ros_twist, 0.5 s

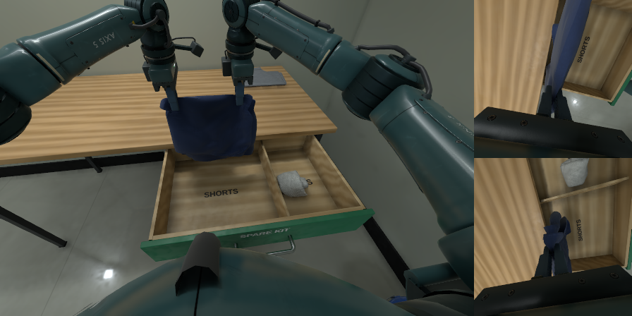R 591 -92 982, 10 0 -100, -100 1 -10, 7. L 593 91 980, 9 0 -100, -100 0 -9, 7. Base. Head -9 46. Camera 109 -12 1238, 69 -11 -72, -15 -99 0

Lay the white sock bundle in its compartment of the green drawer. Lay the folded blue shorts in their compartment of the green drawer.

right_twist: {linear: {x: 0.004, y: 0.001, z: -0.064}, angular: {x: 0.01, y: 0.15, z: 0.00}}
right_gripper: {position: 0.004}
left_twist: {linear: {x: 0.003, y: 0.000, z: -0.061}, angular: {x: 0.00, y: 0.14, z: 0.00}}
left_gripper: {position: 0.004}
cmd_vel: {linear: {x: 0.000, y: 0.000}, angular: {z: 0.000}}
head: {pan: 0.00, tilt: 0.00}
